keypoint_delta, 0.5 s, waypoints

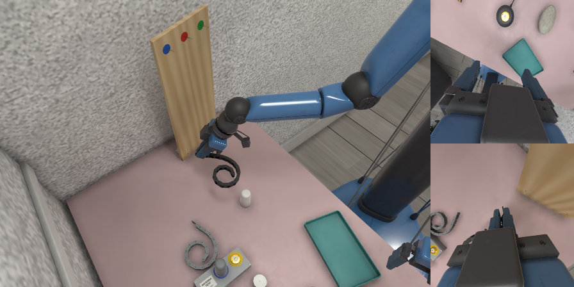R -83 772 542, -53 85 -2, -1 2 100, 9. L 397 679 143, 0 100 0, -85 0 53, 94. Base. Camera 900, -4 80 60, 100 5 0

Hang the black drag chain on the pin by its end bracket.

R547365555429418464421418444 L500500500 B500500500
